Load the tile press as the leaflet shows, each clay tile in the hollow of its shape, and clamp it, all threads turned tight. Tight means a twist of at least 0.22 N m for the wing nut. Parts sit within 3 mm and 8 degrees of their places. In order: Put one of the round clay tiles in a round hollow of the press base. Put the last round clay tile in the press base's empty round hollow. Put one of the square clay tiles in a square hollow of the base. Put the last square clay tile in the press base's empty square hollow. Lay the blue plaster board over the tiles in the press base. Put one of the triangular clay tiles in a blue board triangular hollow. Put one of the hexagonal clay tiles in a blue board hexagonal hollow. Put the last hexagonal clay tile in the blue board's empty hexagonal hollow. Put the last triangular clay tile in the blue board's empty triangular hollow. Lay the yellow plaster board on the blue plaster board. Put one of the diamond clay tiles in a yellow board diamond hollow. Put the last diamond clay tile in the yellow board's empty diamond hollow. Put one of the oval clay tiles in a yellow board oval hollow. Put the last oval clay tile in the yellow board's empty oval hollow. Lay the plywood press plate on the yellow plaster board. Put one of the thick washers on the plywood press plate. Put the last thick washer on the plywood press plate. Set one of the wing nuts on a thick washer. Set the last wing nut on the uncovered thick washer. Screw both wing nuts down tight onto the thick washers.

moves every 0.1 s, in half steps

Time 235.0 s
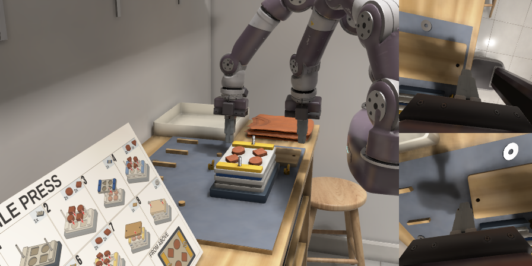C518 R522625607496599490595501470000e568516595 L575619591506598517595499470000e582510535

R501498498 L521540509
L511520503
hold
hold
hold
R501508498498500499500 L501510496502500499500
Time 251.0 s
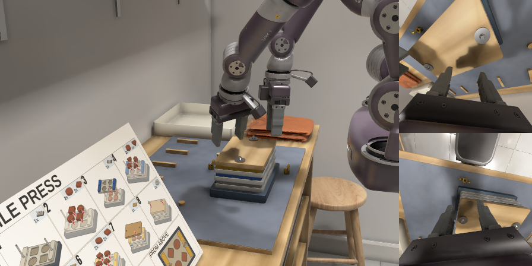C518 R551604568497600497500497400050e595491571 L517602554493594534415512449057e562501505

R547526492502574493500 L470508576477436490500
R539548492503560495500 L469522572478438493500
R525570493501540496500 L472538565481446497500
R514572496499522498500 L477556556487458499500
R506556498 L481568546492470500500
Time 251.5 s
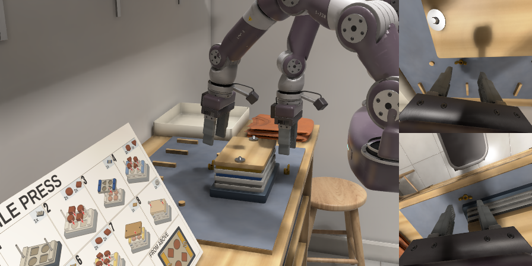C518 R559618567501600499455500411050e587497569 L510611573489599510451503413057e554513526

R503532497 L490562532494482502500
R503510497500500500500 L495546520497488503500
L498526509
hold
L501500498502500499500
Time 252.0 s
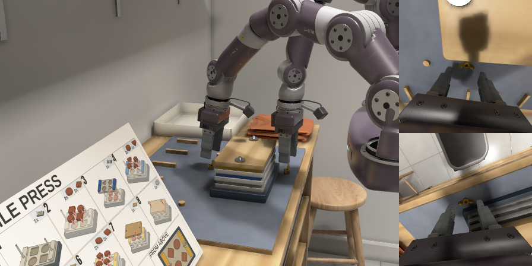C518 R560622567501600499454500411050e584499569 L508621578487599505461499408057e552524533

Le491492506
Le492492508
Le494494508
hold
hold
R503514497500502500500 L499514498499498498500
